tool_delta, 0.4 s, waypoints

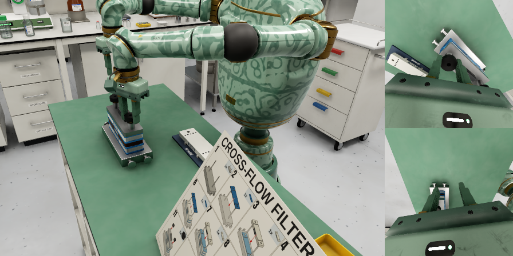R -253 402 1043, 0 100 -1, 73 0 69, 47. L -166 447 790, 0 100 0, -85 0 52, 32. Base. Camera 591, 2 52 86, 100 -3 0

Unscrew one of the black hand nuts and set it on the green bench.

R500500501500500499500 L497499503501500467515 B500500500
